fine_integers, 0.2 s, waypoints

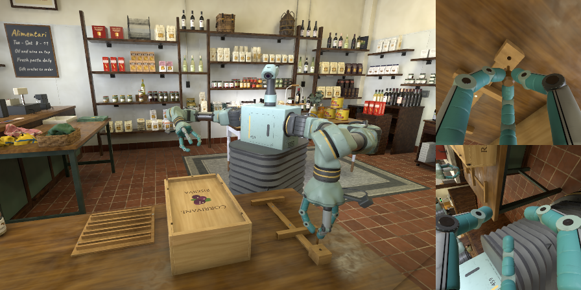R 405 -197 973, 14 81 -57, -60 -39 -70, 50, tips 0 -33 147, 28 17 146, -29 16 147. L 544 506 904, 0 0 -100, 80 60 0, 11, tips 0 13 146, 11 -6 145, -12 -8 146. Base. Camera 1100 691 1282, -68 -69 -27, -71 70 0
40457,-19734,97266,-20437,7751,2221,4968,0,-3271,14679,2836,1661,14641,-2851,1649,14688,54354,50625,90425,-14070,-28047,-55,1134,0,1324,14575,1139,-640,14543,-1230,-805,14588,0,0,0

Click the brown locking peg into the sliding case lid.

40469,-19776,97251,-20432,7751,2223,4965,0,-3281,14678,2841,1675,14635,-2817,1694,14681,54785,46074,92984,-14069,-28025,-55,0,0,-673,13406,-1257,682,12771,1295,742,12807,8,2,-1
